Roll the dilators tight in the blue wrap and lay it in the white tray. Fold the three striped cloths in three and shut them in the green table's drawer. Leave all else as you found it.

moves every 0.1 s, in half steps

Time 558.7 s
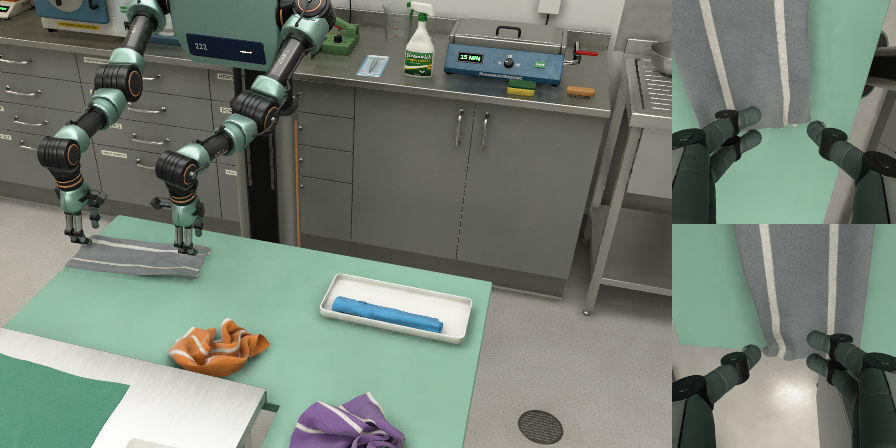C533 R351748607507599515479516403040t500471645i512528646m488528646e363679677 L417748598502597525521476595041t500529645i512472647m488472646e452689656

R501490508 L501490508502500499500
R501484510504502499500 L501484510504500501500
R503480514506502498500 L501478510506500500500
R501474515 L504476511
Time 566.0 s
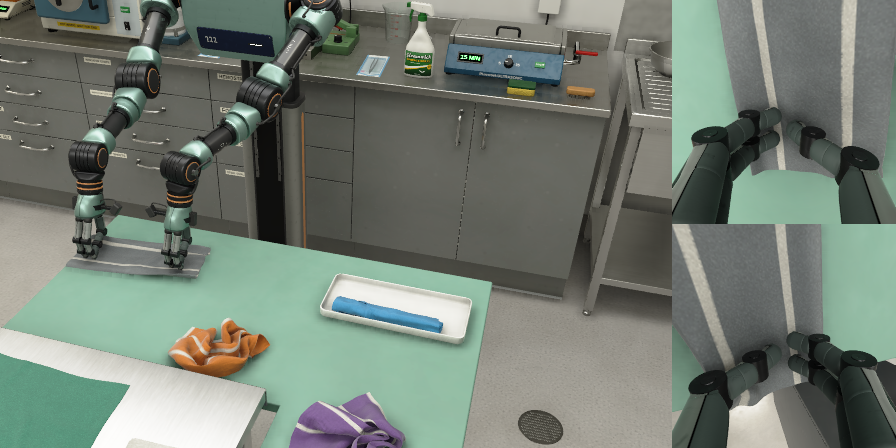C533 R354757599496596471475471408004t500490645i512511646m488511646e370684694 L408757591491598481526521594004t500510645i512490647m488489646e453686670

R511502526510500499500t500497501 L513504523509500497500
R513504531512500498500 L514506527511500496500t500505502
R515504535514500497500 L515506531513500495500
R515504537513500495500t500495502 L517506534514500497500t500506502
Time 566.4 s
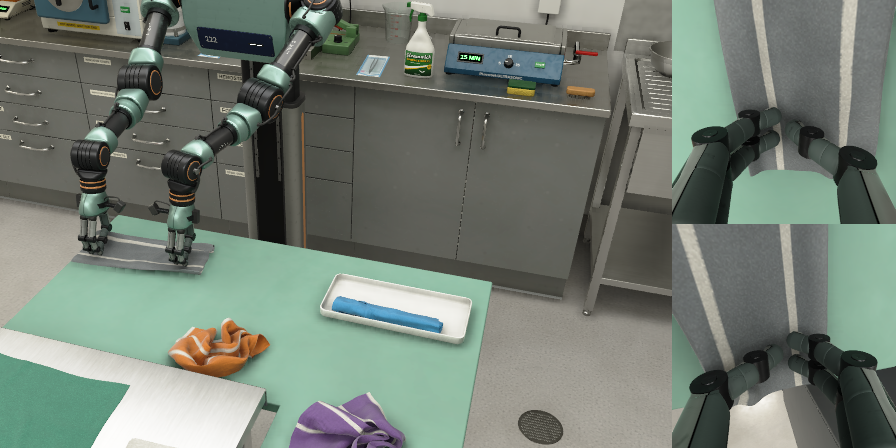C533 R356757605497598479474479406003t500491644i512511646m488511646e371686695 L411757595493599488526514595003t500510645i512490647m488489646e454688671

R514506540513500495500t500494502 L517506534514500497500
R515506541516500496500 L517504534515500495500t500507502
R517506541516500496500t500493503 L517504534515500495500t500507502
R516504539516502496500 L516504533515500495500
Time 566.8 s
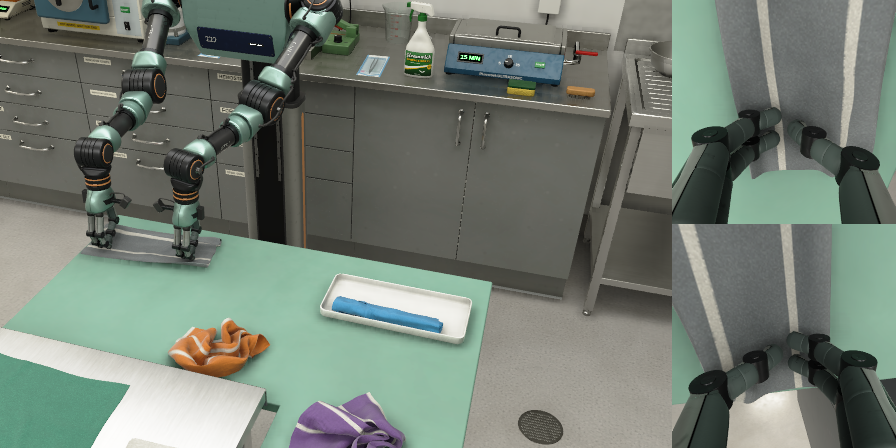C533 R360758612500599488474489404003t500490644i512511646m488511646e373690697 L413757601496600497526504596006t500512646i512490647m488489646e454690672

R514504540516502496500t500492503 L516504533516500496500
R515504541516500496500t500492503 L515502531514500497500
R517504541515500495500 L515502531511500496500
R517502541515500495500 L516500533511500496500
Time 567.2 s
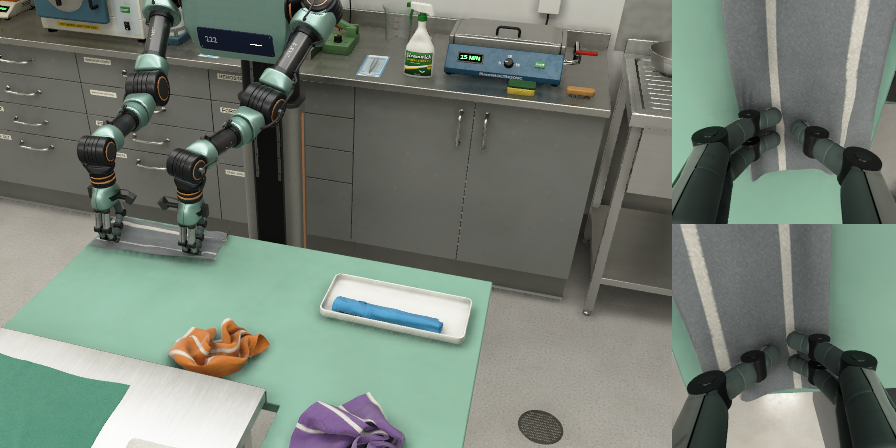C533 R363758620503600499473500404006t500487645i512511646m488510646e374692699 L416758607498600507526494596008t500515646i512490647m488490646e455691673

R515500541513500495500 L514500533513500495500t500501501i500499500m500499501
R516500539514500497500 L513500531514500497500t500499500
R516498539514500497500t500497501 L515498531512500498500t500497499
R516498539514500497500t500499501m500502501 L515498529511500496500t500496498
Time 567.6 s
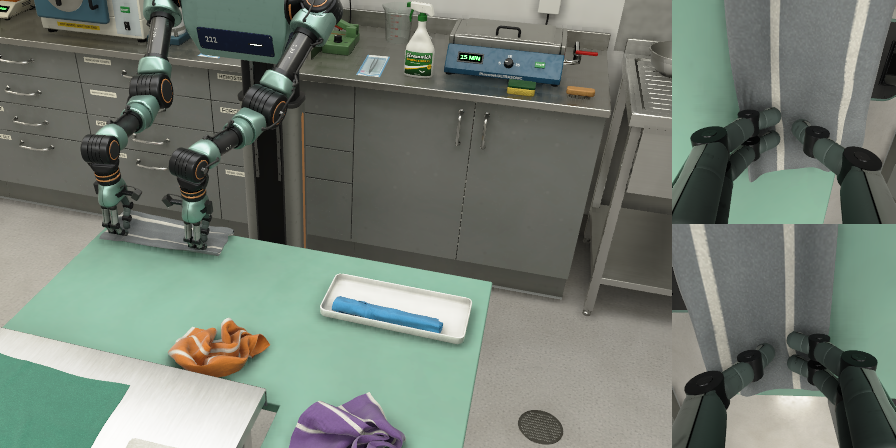C533 R366757628506599509473510404010t500483647i512511646m488510646e376695701 L419757613500599515526485595009t500515647i512489646m488489646e456694675

R514496538511500496500t500504499 L514498527511500496500
R511496532511500496500t500505498 L511498526509500497500m500499501
R509496526509500497500t500505498 L510498522508500497500
R509498520508500497500 L508498516506500498500
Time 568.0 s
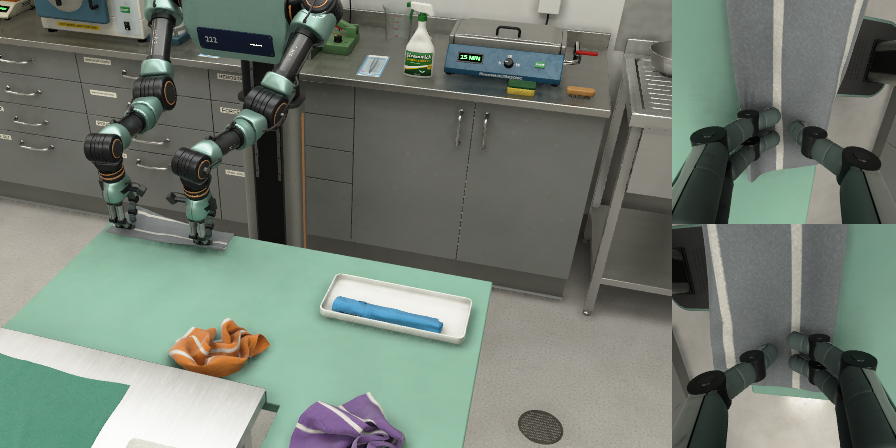C533 R368757634508598516473518405007t500487646i512511646m488511647e377698704 L421757618503598522526478594007t500512645i512489647m488489647e456695676

R507498514 L507498513
R503498509504500501500 L505500509502500499500
R503498508 Lm500499500
hold
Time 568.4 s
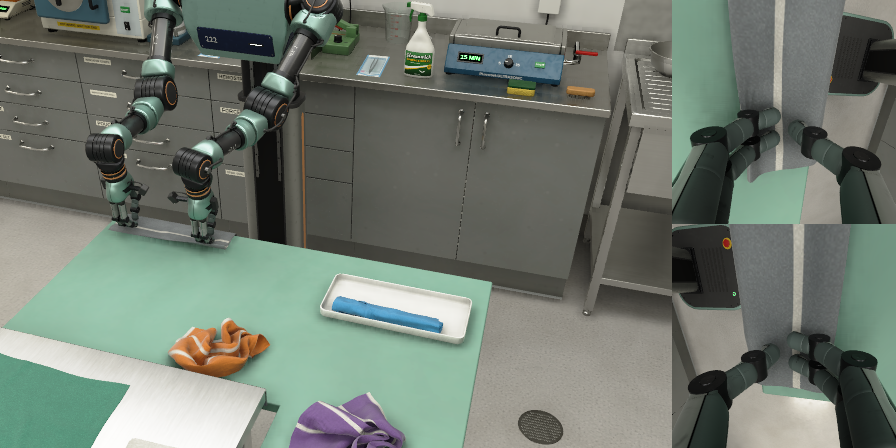C533 R369757636508598520473521406006t500488646i512511646m488511647e378698704 L422757620503597523526476594006t500512645i512489647m488489647e456696677

hold
Rm500499500
hold
hold
